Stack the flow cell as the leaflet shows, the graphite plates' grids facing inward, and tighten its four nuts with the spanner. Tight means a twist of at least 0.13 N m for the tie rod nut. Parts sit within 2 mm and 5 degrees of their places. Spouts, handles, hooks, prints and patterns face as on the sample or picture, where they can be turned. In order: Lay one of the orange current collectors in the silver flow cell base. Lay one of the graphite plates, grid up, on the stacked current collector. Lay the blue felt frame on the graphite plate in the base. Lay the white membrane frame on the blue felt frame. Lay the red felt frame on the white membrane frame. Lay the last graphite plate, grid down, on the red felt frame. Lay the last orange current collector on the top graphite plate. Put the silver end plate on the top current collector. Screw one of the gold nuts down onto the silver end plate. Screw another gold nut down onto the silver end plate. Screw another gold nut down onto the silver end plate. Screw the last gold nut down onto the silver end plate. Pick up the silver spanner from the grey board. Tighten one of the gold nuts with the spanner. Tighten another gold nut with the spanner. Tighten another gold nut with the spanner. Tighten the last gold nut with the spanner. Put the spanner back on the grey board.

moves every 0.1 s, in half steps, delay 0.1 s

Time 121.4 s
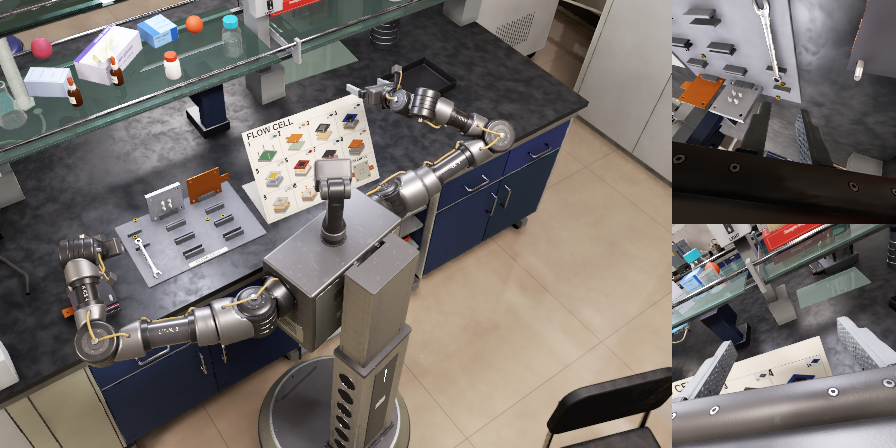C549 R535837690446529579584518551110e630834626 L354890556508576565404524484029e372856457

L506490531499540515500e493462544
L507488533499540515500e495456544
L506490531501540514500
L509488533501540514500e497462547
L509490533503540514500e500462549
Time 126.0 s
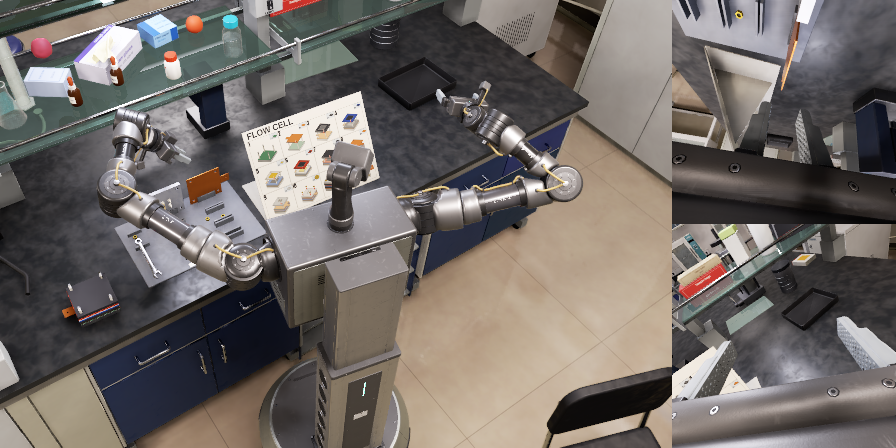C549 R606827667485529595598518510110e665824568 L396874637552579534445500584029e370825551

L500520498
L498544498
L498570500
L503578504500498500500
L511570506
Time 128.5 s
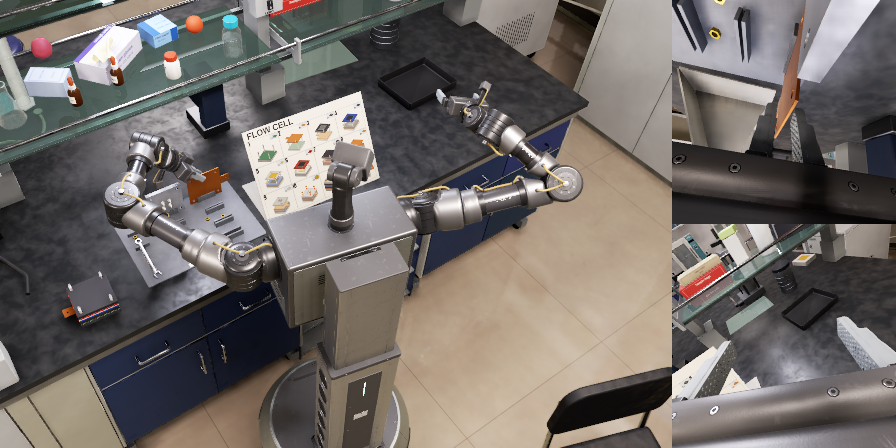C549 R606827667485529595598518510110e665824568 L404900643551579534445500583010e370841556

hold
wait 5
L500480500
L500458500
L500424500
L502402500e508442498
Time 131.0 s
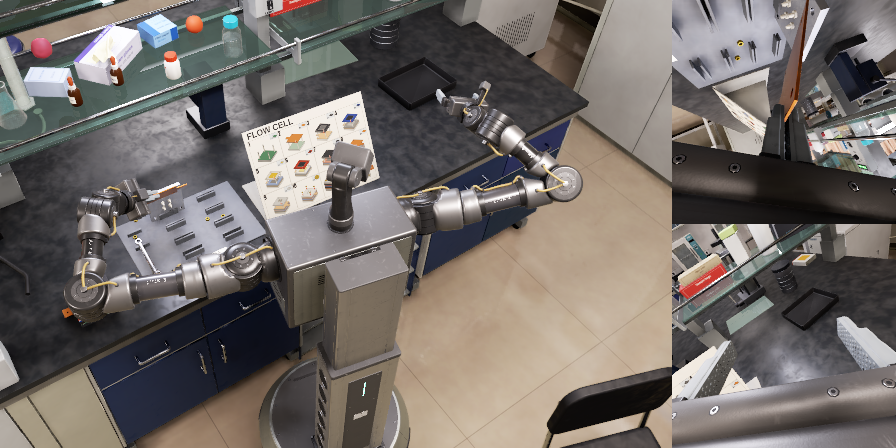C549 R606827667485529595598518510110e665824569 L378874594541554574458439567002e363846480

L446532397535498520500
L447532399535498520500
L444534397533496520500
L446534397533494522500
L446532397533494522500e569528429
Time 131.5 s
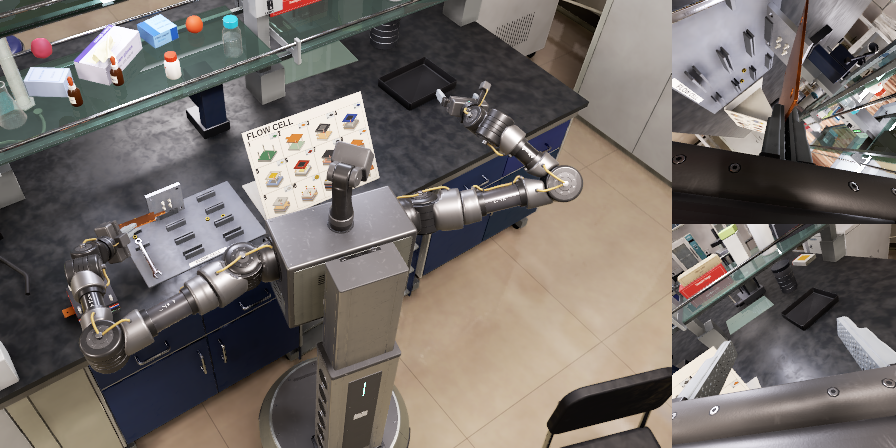C549 R606827667485529595598518510110e665824569 L365882569532536587469417546002e379853452

L446532397533492524500e563534440
L444532397531492524500e554538454
L444534397531490524500
L447532399529490523500
L449538400529488523500
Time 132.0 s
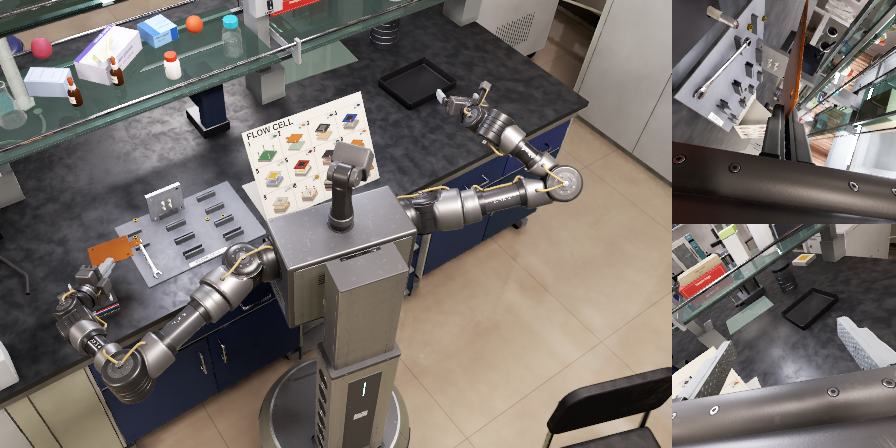C549 R606827667485529595598518510110e665824569 L352890543521517596485403520002e393861438

L450538406527488523500
L463544430520492516500
L477548456512494510500
L491542484
L497532496
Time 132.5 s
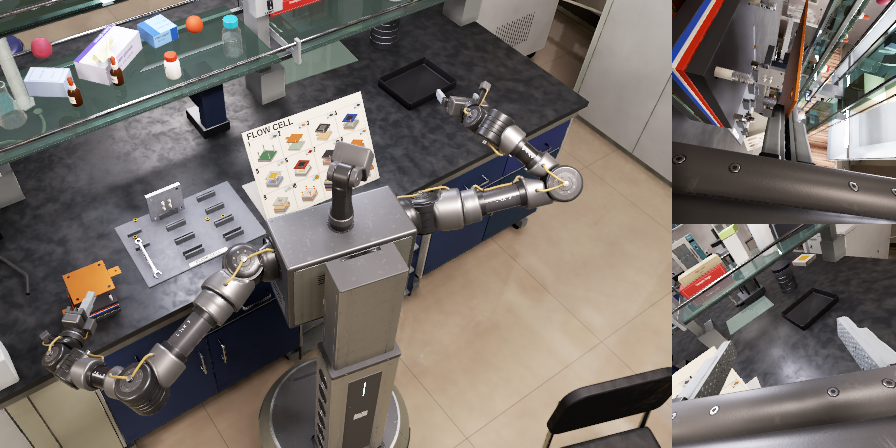C549 R606827667485529595598518510110e665824569 L342901523512501599499400501002e399870436

L500516502
hold
L500498502502500502500
hold
hold
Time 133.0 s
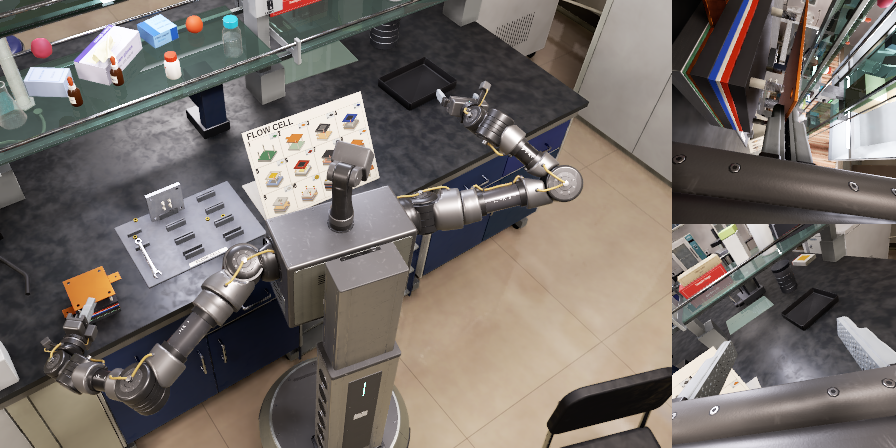C549 R606827667485529595598518510110e665824569 L341906523511501599500400501002e398873437

L500502500504502501500
L498506500
L498510500
L498512500
L500512498
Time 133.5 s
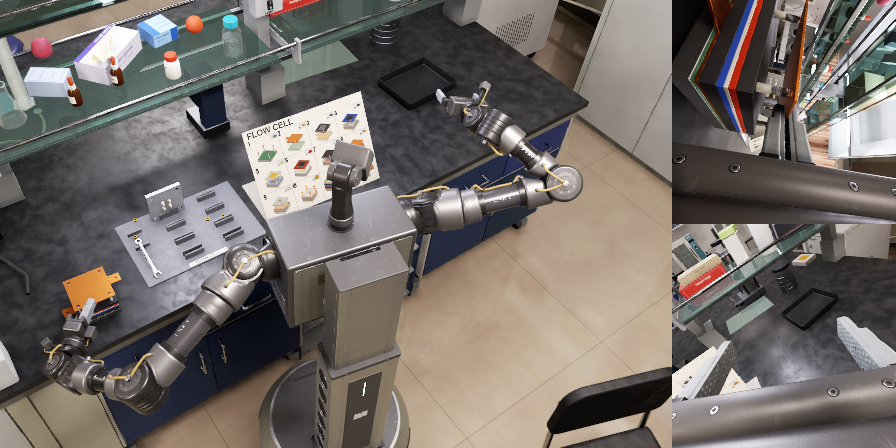C549 R606827667485529595598518510110e665824569 L341907523512499599500400499002e398874439

L502512500
L502510500
L502510500500500498500
L500506500497500496500
L500502500495500495500
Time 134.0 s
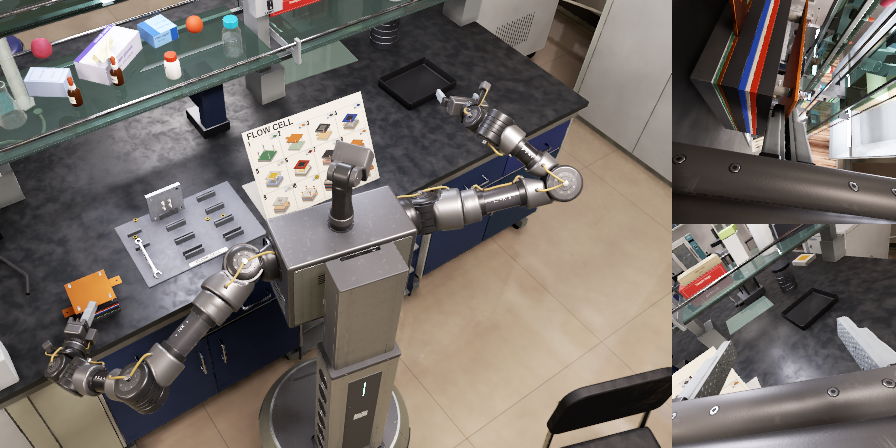C549 R606827667485529595598518510110e665824569 L341911523512500599499400500002e397875439

hold
hold
hold
L500498502498500500510
L500496502496500499508
L502492502
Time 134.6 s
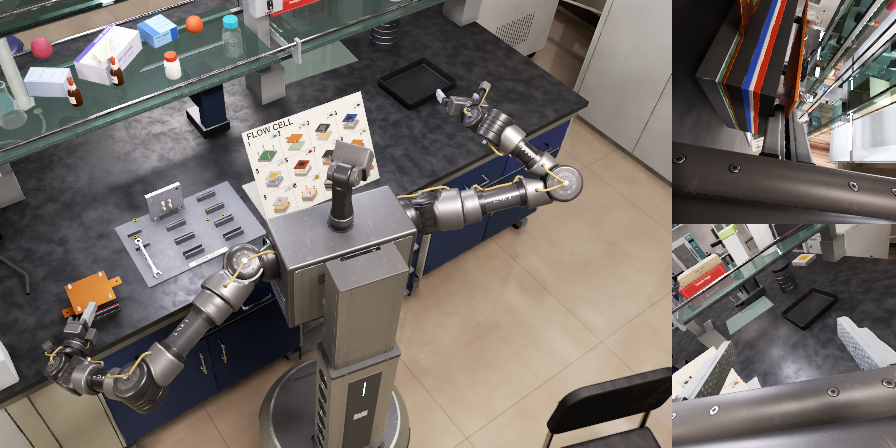C549 R606827667485529595598518510110e665824569 L341911523512503599497400503002e397874439

L502498500495500495500
L500496498488500492500
L501498496479500488504
L503496495474500485500
L505496495472500483500
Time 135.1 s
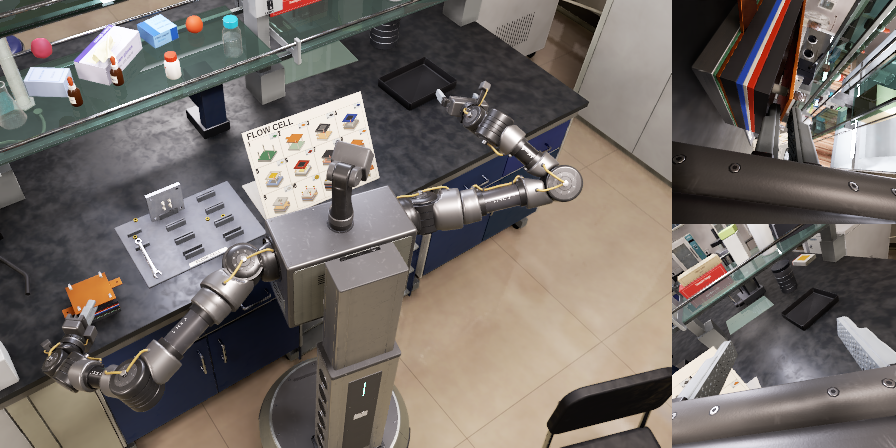C549 R606827667485529595598518510110e665824569 L341910523513511599493401512010e396868438

L505498495472500483500
L503498495472500483500
L501498496472500483500
L501498496474500485500
L505500495484500489500
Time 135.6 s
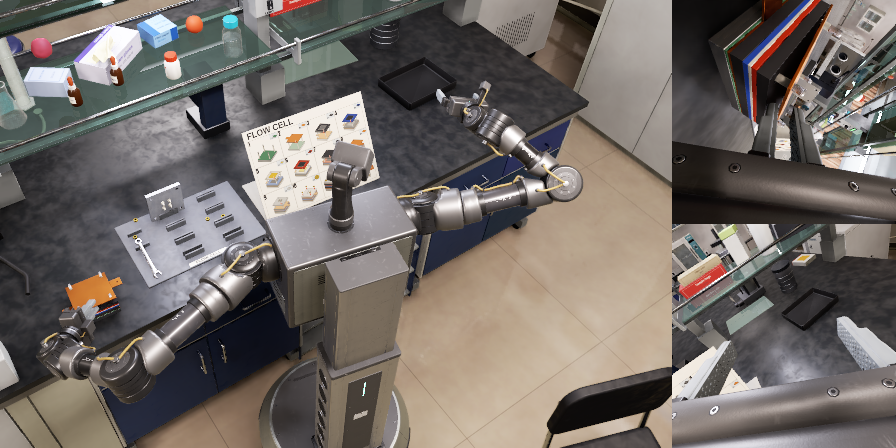C549 R606827667485529595598518510110e665824569 L342910521516532593479409535014e393855438

L506504491493500495500
L508508488498500498500
L507510484
L513506481
L514502477
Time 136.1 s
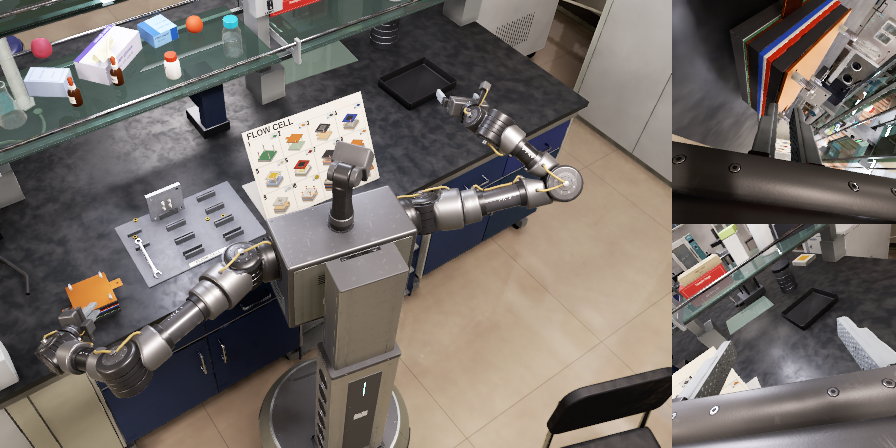C549 R606827667485529595598518510110e665824569 L343911519517539591475413542014e392851438

L511498484
hold
hold
hold
hold
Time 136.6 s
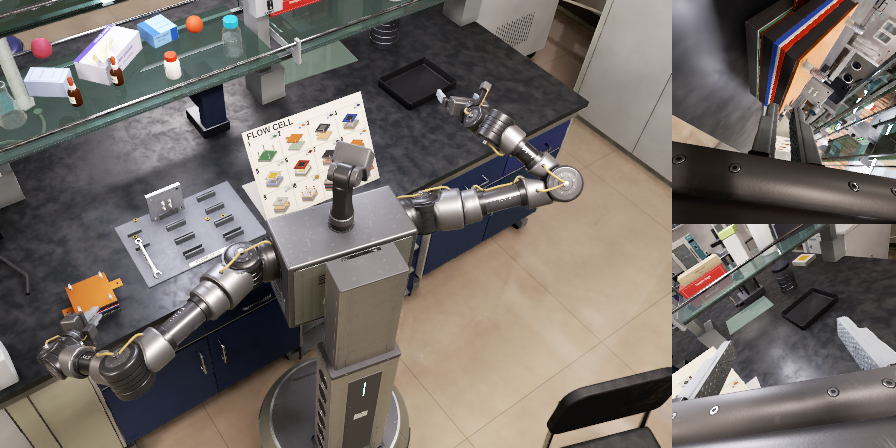C549 R606827667485529595598518510110e665824569 L345911516517539591475413542014e394850437

L503480495
L507460494498500500526
L512446520490498500500
L515444554482496500500
L517448586474494501500e490464510
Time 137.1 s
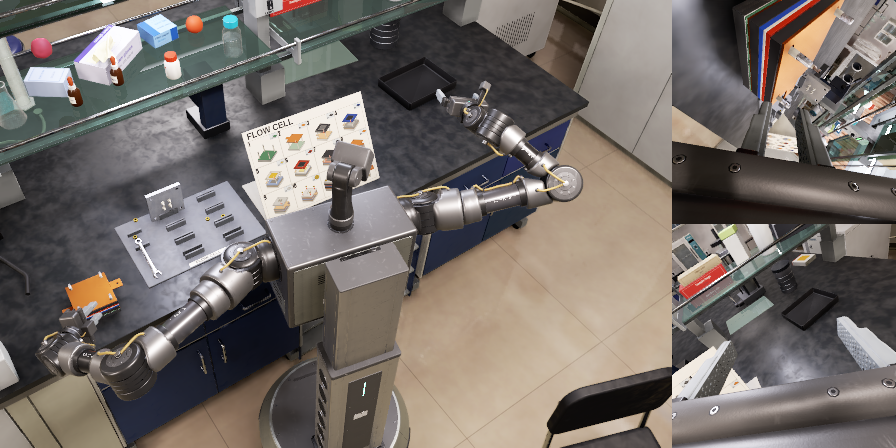C549 R606827667485529595598518510110e665824569 L346905516517541590474414544034e396846435

L516458601470492502500
L518472611467490500500
L521484614465490501500
L523488616464488501500
L525490613464488503500
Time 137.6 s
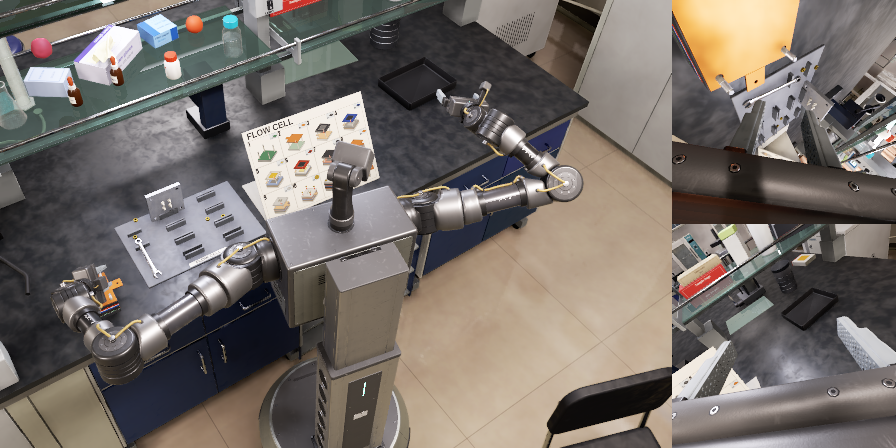C549 R606827667485529595598518510110e665824569 L350896540511562578471427562040e389838442

L527488611464488503500
L528488611464488503500
L528488611464488503500
L530490608466488503500
Re500502500 L523492583474490503500e443544652
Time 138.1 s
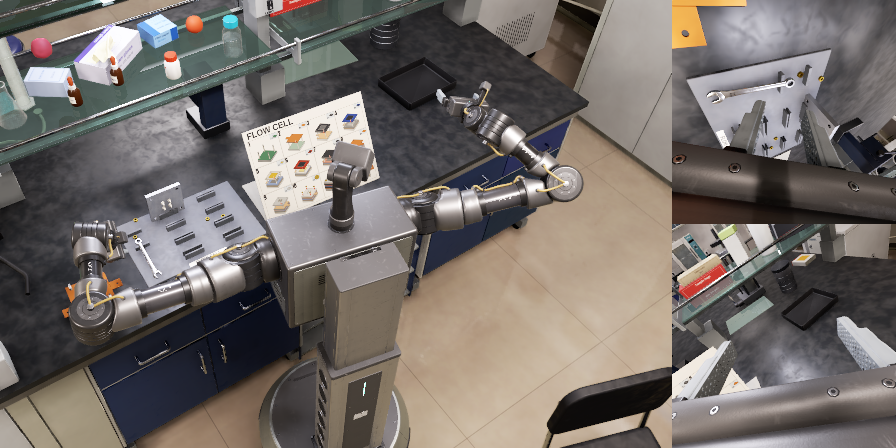C549 R606827667485529595598518510110e665824569 L357893567502583556465448578040e368840469

Re500502500 L517492554482494504500e470510604
L511490534488496502500e486480564
Re498498500 L511492526490496502500e490466553
L510496529490496502500e493466548
L508496531488496502500e494468552
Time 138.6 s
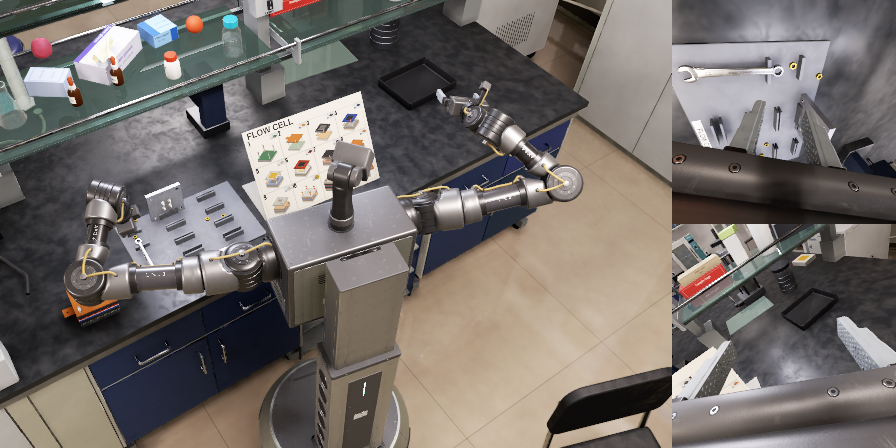C549 R606827667485529595598518510110e665824569 L361892581498591542462460583040e360843494

L512494538488496502500e498458562
L522492559480492502500e504432601
L531486583471488506500e518404649
L541482602465486507500e541386683
L544484607463484509500e567390690
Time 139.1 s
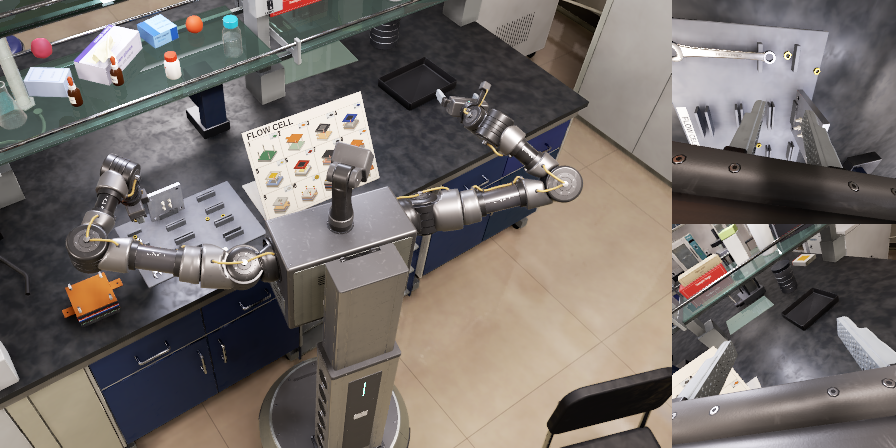C549 R606827666485529595598518510110e665824569 L365890593494596529457471586040e360829515

L546482605463484509500e595396689
L545482601465486509500e621410686
L544488595467486509500e637432674
L539498584471488508500e639462653
L525516554481492506500e598488601
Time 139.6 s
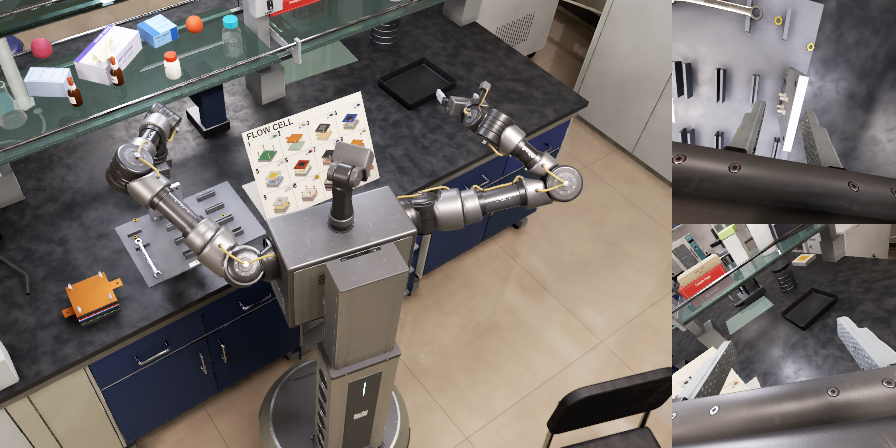C549 R606827667485529595598518510110e665824569 L375886618485599497448495585040e384806560

L507530525
L496526501
hold
hold
L502500502500500502500
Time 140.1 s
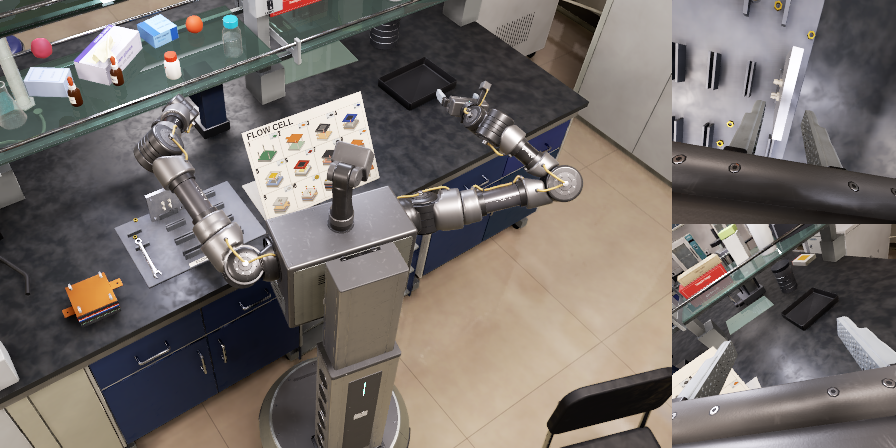C549 R606827667485529595598518510110e665824569 L378890625483598488445500583040e396806574

hold
hold
L495518497
L493534495
L493544495
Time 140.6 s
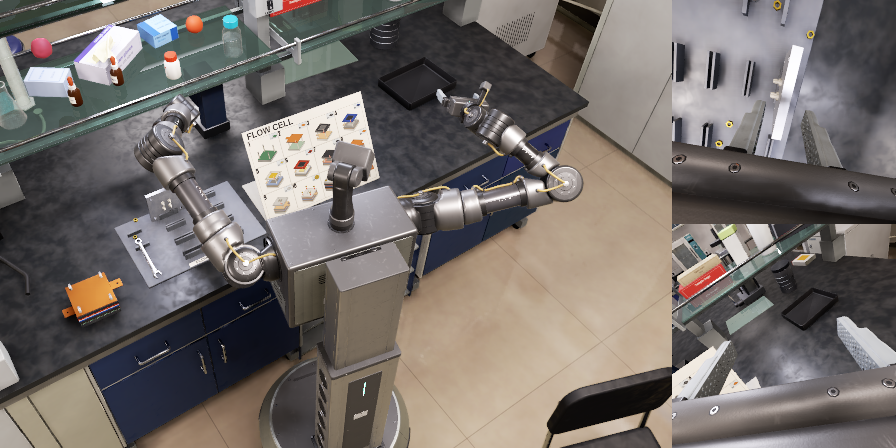C549 R606828667485529595598518510110e665824569 L378891625482598489445500583040e396806574

L493540497
L493538495
L493532495
L495520497
hold
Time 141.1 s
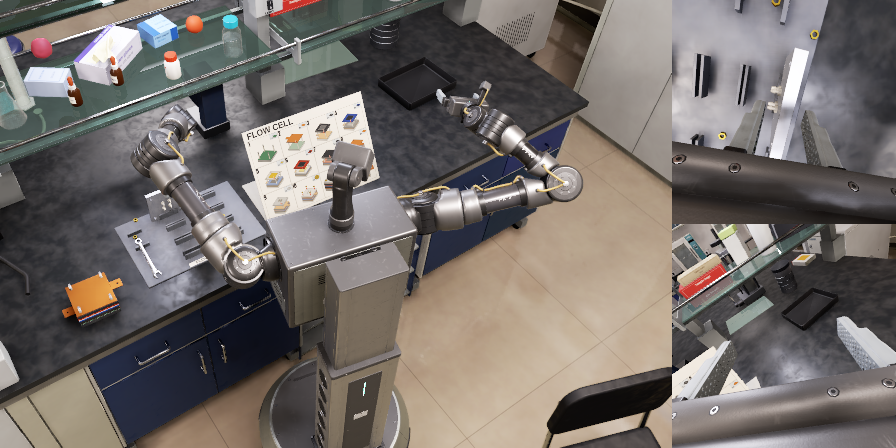C549 R606828667485529595598518510110e665824569 L376901624482598488445500583040e392812574

hold
L500498500500500500460
hold
hold
L500500500
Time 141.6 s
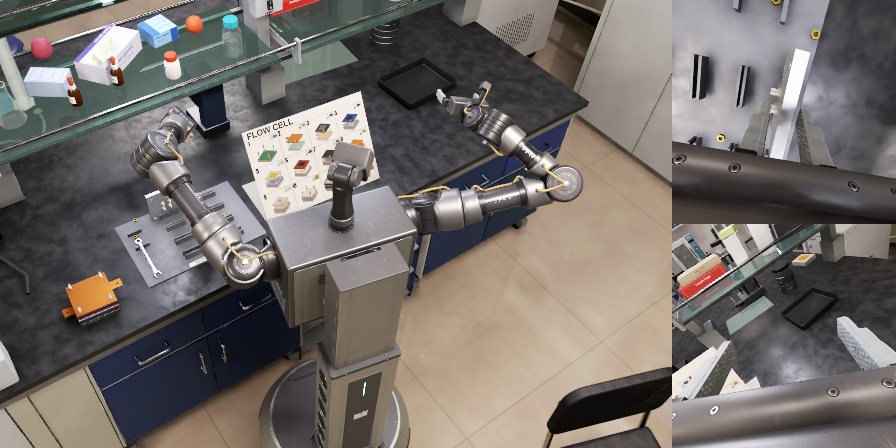C549 R606828667485529595598518510110e665824569 L376902624483598488445500583022e392812574

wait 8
L500502500
hold
hold
L500482500
L500460500
L500426500
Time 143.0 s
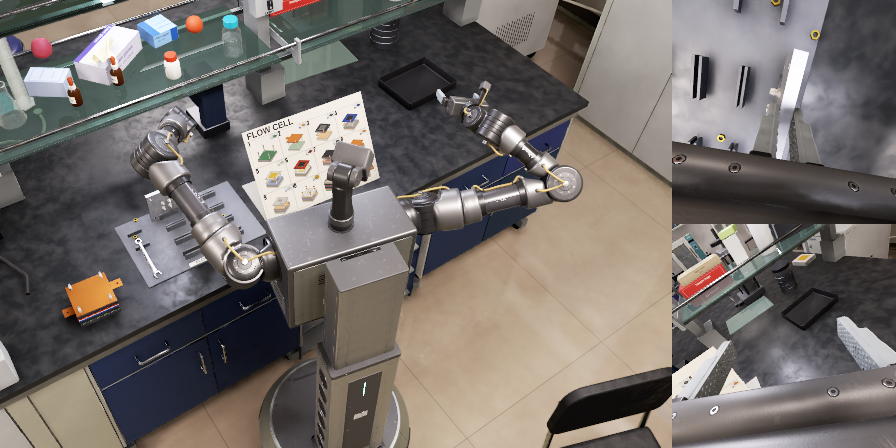C549 R606828667485529595598518510110e665825569 L376901624483598488445500583013e392812574

L502404500e527444491
L504384499e534436489
L502382498502498502500e536438487
L492406489509490502500e510450469
L482440479515480505500e479464447
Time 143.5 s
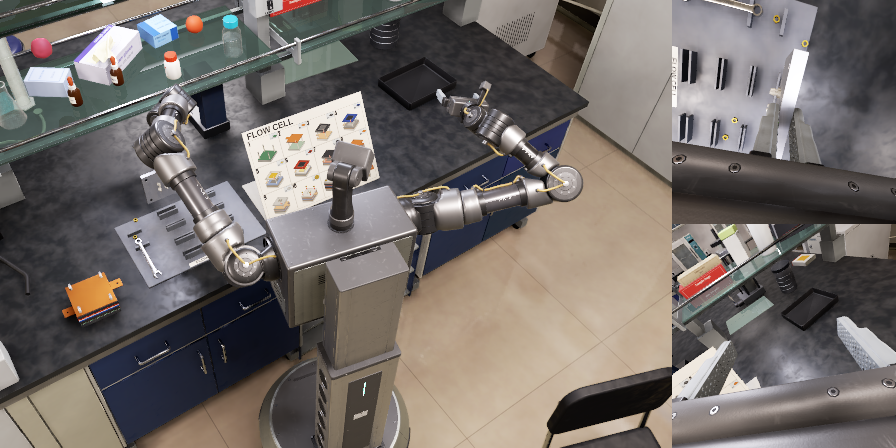C549 R606828667485529595598518510110e665824569 L376877624483598489444499583013e398800572

L473478469522472508500e449482431
L471500465524468507500e440496426
L472510465526468505500e438506425
L477510466525468503500e442510426
L477510466527468503500e446514425
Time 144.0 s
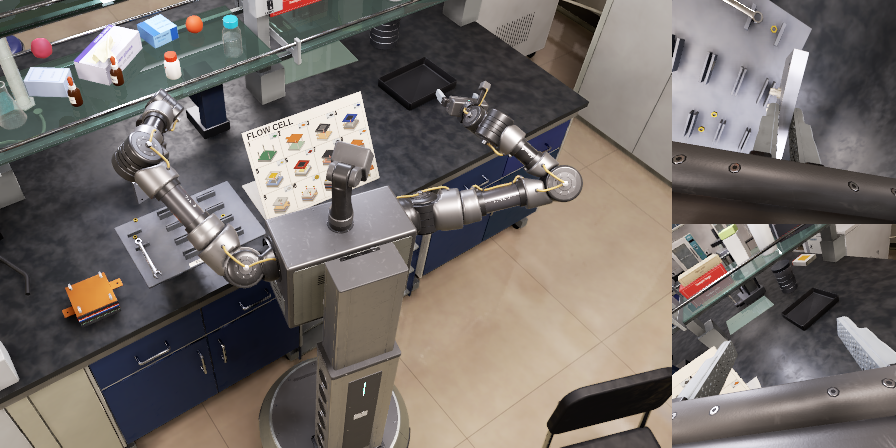C549 R606827667485529595598518510110e665824569 L370874617478598503426482565013e388796556

L476510464527468503500e450516426
L476510464527468503500
L476508462527468501500
L478508464528468498500
L478508464528468498500
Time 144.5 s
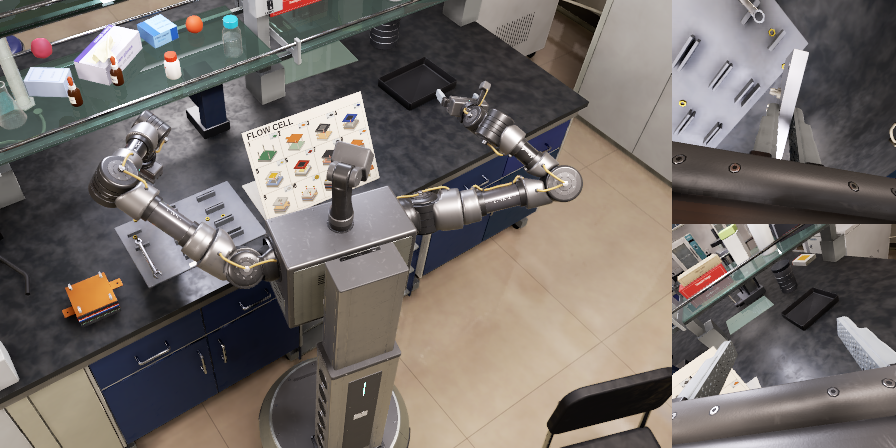C549 R606827667485529595598518510110e665825569 L364877608474595518413469537013e376800538

L478510464528468498500
L478510462530470496500
L480508461529470494500
L482508461529472494500
L482508461529472494500
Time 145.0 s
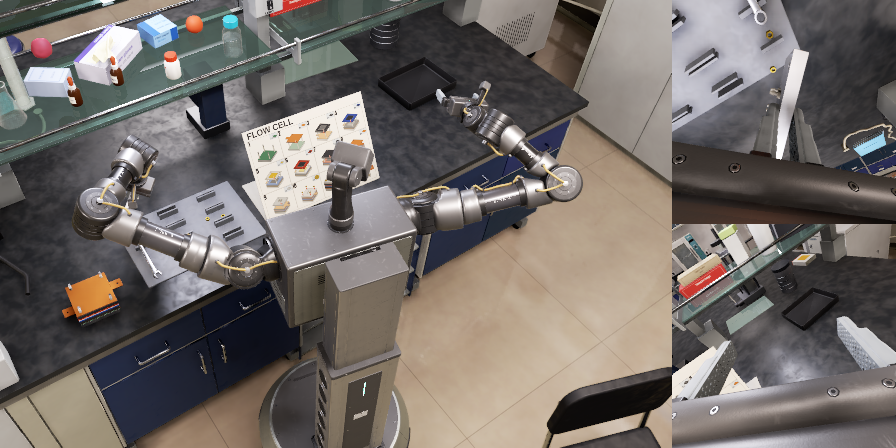C549 R606827667485529595598518510110e665825569 L358880599470589533406466505013e367810520

L482508461531472492500
L482508461531472490500
L482510461531472490500
L484510460531474490500
L483508458533474489500
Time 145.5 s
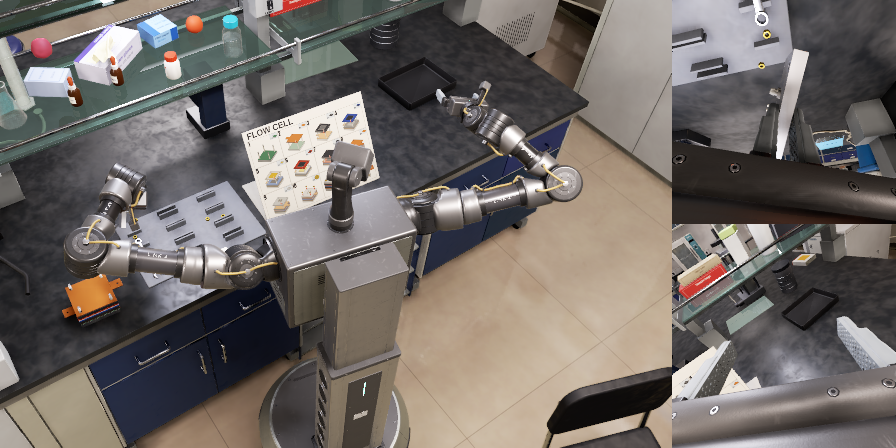C549 R606827667485529595598518510110e665825569 L354883590467581548406476475013e362824501

L485506458532476487500
L485508458534476485500
L485508458532476485500
L485508458532476485500e521594424
L487506458533478483500
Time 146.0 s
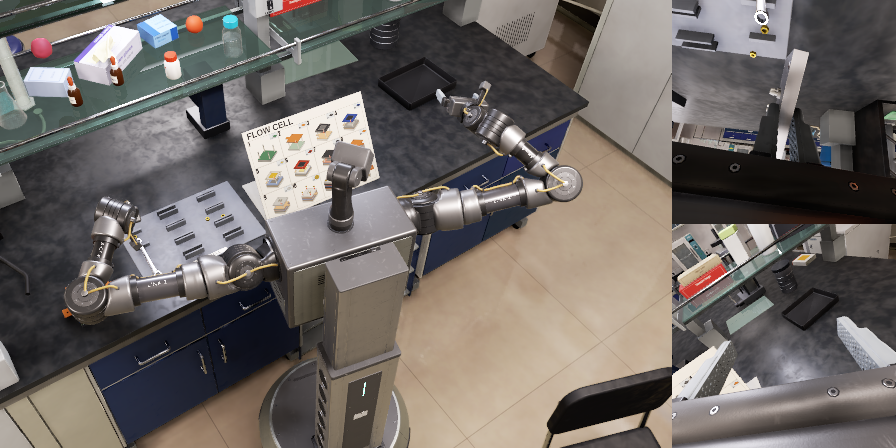C549 R606827667485529595598518510110e665825569 L350886580464571561412497452013e363845482

L487508456533480483500
L489506455533480483500
L489506455533480481500
L491506457533482481500e559598447
L491506457535484481500e566596454
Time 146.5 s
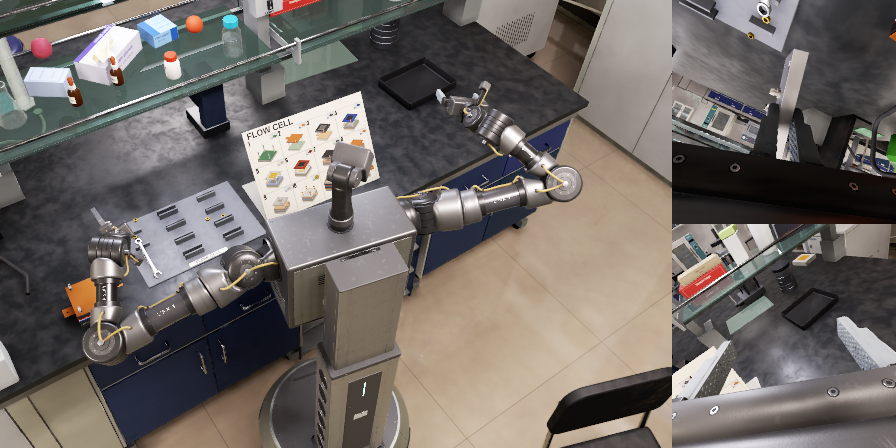C549 R606827667485529595598518510110e665825569 L347888569463559572424525440013e373868465

L491506455534484479500e569596459
L490506453534484477500e571586465
L490506453534486477500e572582471
L493508455534488479500e573574477
L492506453534488477500e571566479
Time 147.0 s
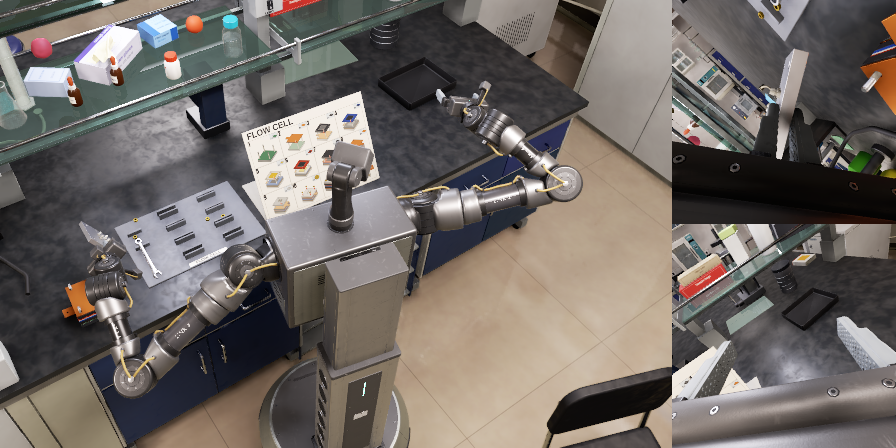C549 R606827667485529595598518510110e665825569 L344891558463545581439554442013e389889455

L492506453534488477500e570560484
L494506452534490475500e565554489
L494508452534492475500e562552494
L496506450534492475500e559538490
L496506450534492475500e559520478
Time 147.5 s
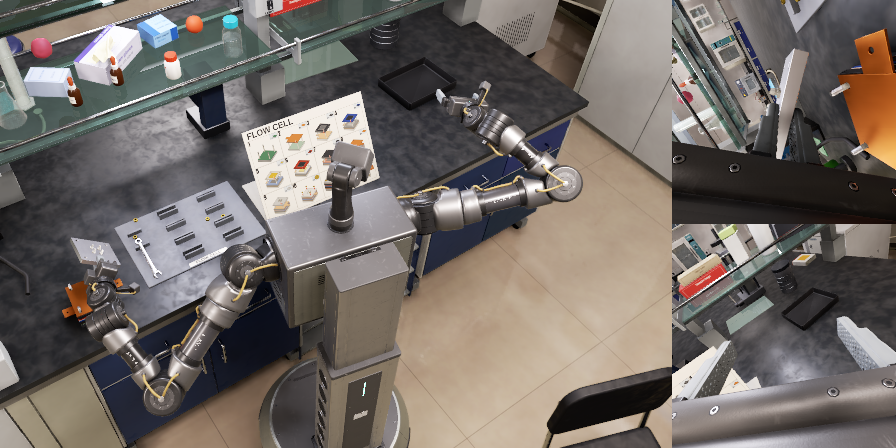C549 R606827667485529595598518510110e665825569 L342893547464529589458580456013e405903451

L498508449533494473500
L498506449533496473500e549500470
L496506450533498473500e544464444
L498508449531498473500e540430425
L500508447531500473500e533422430
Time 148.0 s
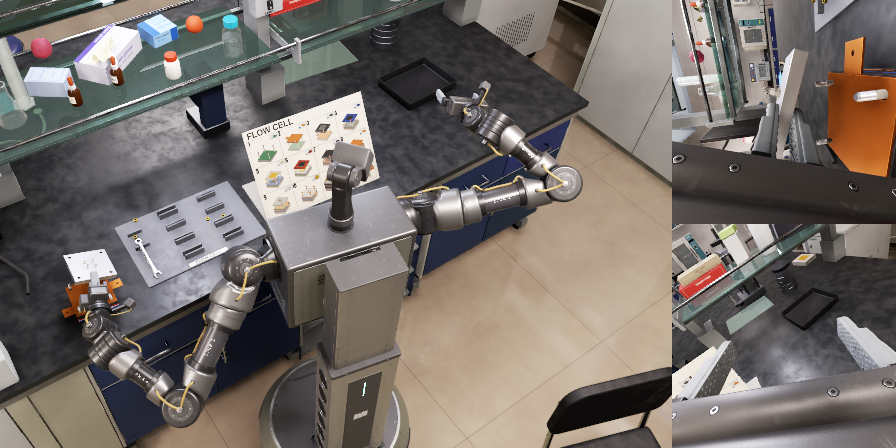C549 R606827667485529595598518510110e665825569 L341895535466513593480596479013e418904443

L500510447529500474500e524434448
L499522455526500476500e516454466
L500534469519500484500e509478484
L501538484513500491500e504498497
L501530494e501506504
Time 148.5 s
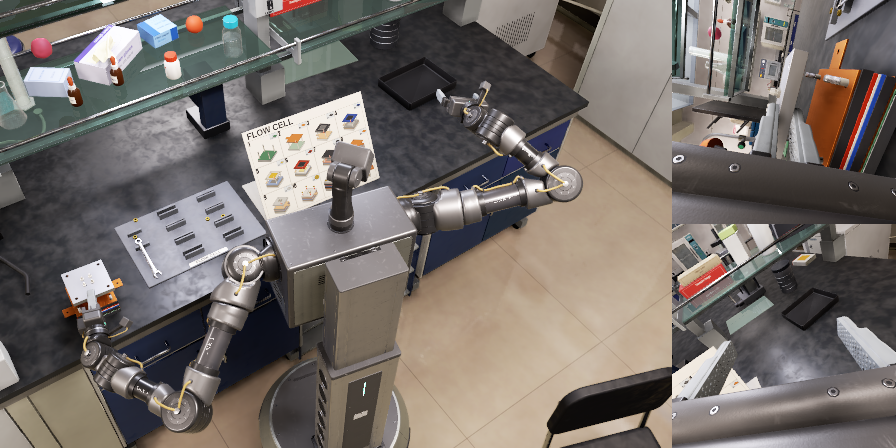C549 R606827667485529595598518510110e665825569 L341901524468501595499600499013e423890431

L500516500e499508504
Le499506504
hold
hold
hold
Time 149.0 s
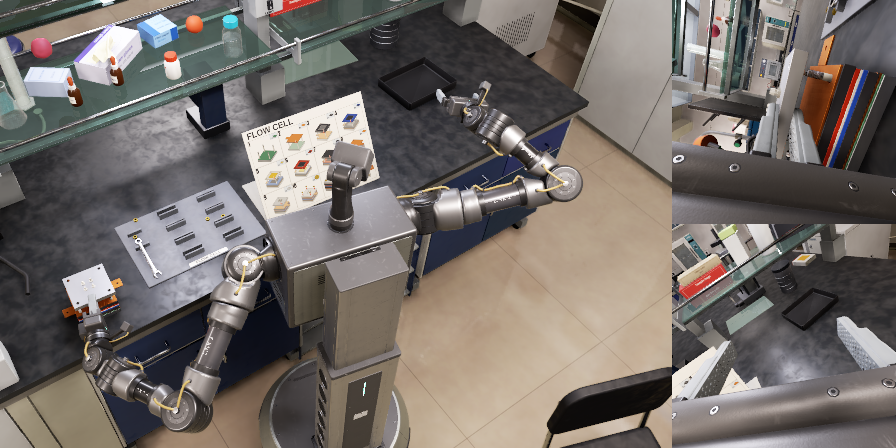C549 R606827667485529595598518510110e665824569 L341905524467500595500600500013e423890431

hold
hold
L502494500
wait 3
L498502500
L494506501
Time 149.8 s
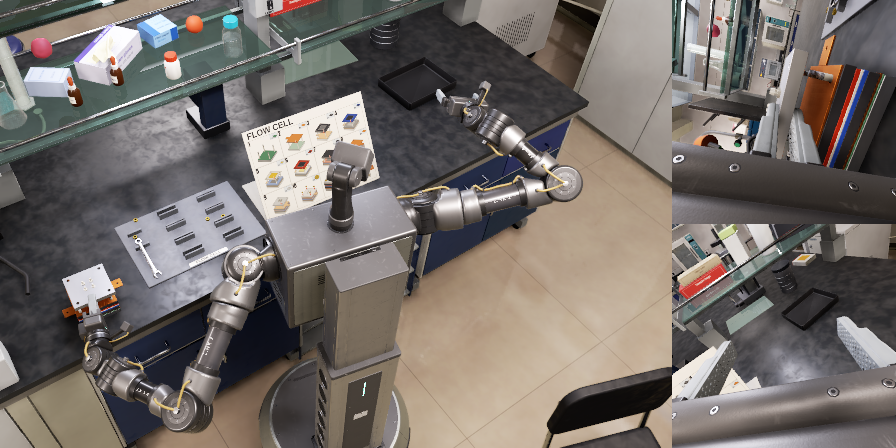C549 R606827667485529595598518510110e665825569 L341904524467500595500600500013e424890431

L494510501504502499500
L498512500
L500514500
L502514500500500500500
L502508500498500498500
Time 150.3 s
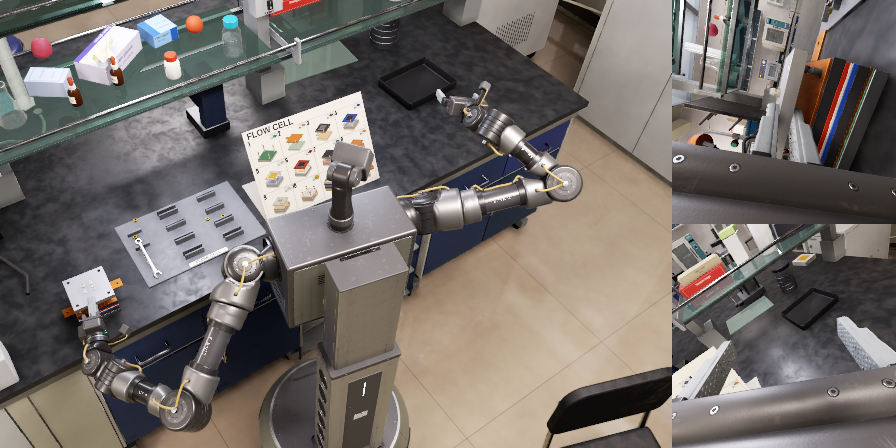C549 R606827667485529595598518510110e665825569 L340908524468500595501600500013e422892432

L500502500493500497500
L500498500493500497500
L500498502493500497500
hold
L500498500500500498500
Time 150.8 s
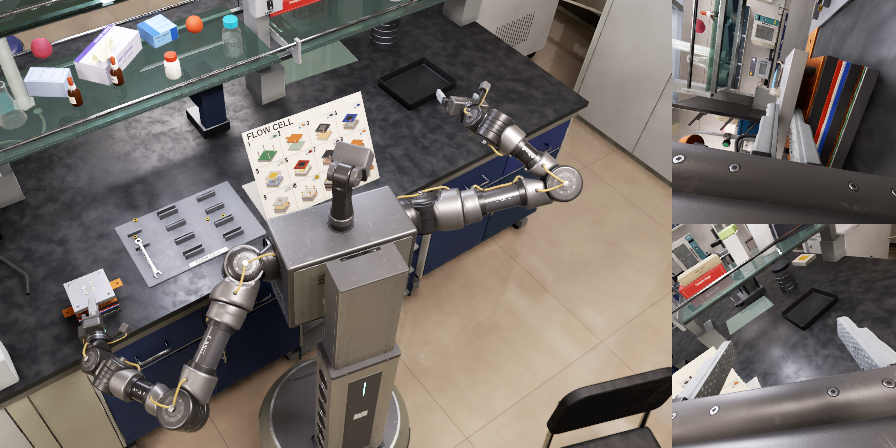C549 R606827667485529595598518510110e665825569 L340909524468507595504600494013e421889431

hold
hold
L500494500500500502510
L500492500500500502509
L500492500500500500500
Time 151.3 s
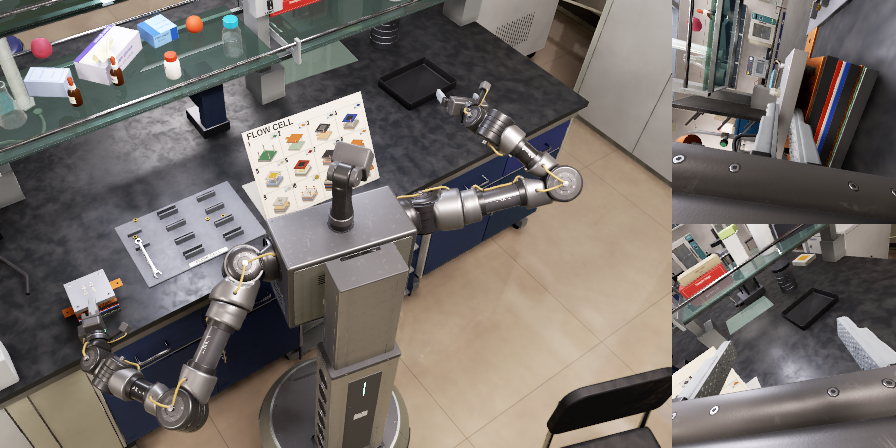C549 R606827667485529595598518510110e665825569 L340909524468508594505600493014e421888431

L502496500495500497505
L504498497486500491500
L504498497479500486500
L505500495472500483500
L507498493470500482500
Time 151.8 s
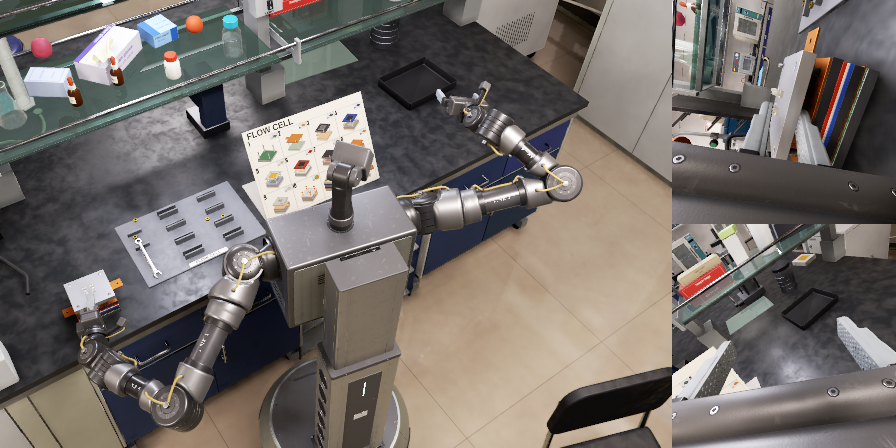C549 R606828667485529595598518510110e665825569 L340908524469519593510598483026e419882429

L506498491469500480500
L508498490469500480500
L510496488474500481500
L511496484476500484500
L512500479485500489500
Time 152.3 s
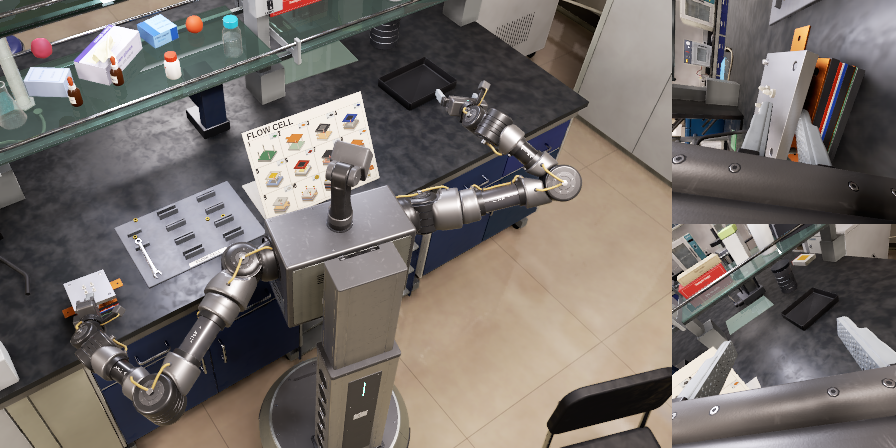C549 R605827667485529595598518510110e665825569 L340909525473543586522590462026e412868428

L516504476
L515508474
L516512470
L520514465
L518512466
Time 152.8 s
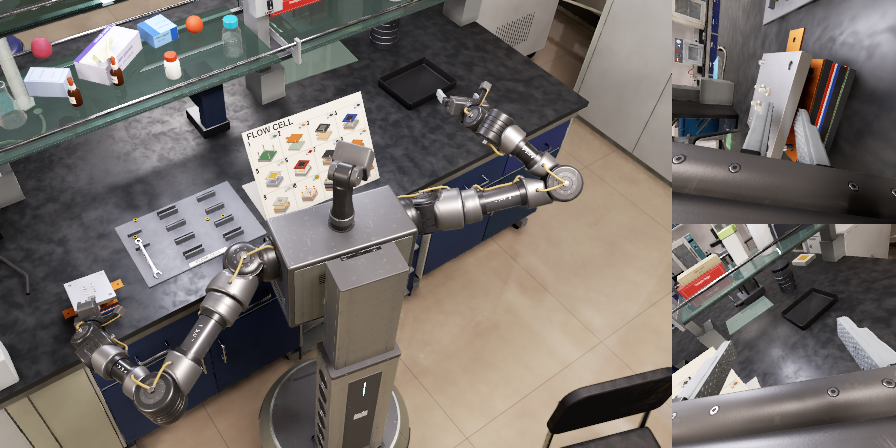C549 R606828667485529595598518510110e665824569 L342908522473545585523589460025e412865427

L514510471
L506500489497500496500
L502498502
R502502502
R502500500
